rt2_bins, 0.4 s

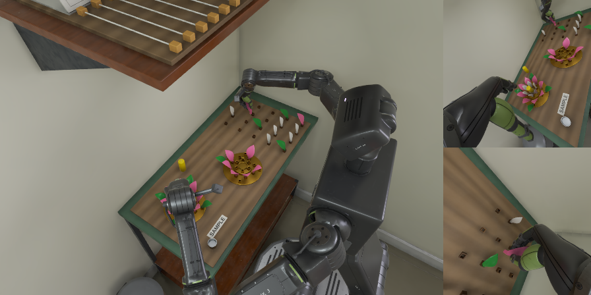R 518 -470 128, -41 -18 -89, 90 -26 -36, 3, tips 15 37 124, 24 55 125, 7 54 126, -10 42 56, -22 41 51. L 460 201 311, 0 0 -100, -70 72 0, 96, tips 15 12 123, 21 -106 124, 4 -106 125, -13 -107 122, -28 -104 102. Base. Camera 112 573 1192, 30 -55 -78, -90 -44 -4

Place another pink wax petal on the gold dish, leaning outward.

0 114 196 131 127 125 91 255 128 128 128 128 128 128 128 128 128 128 128 128 128 128 128 128 128 128 128 128 128 0 128 128 128 128 128 128 128 128 128 128 128 128 128 128 128 128 128 128
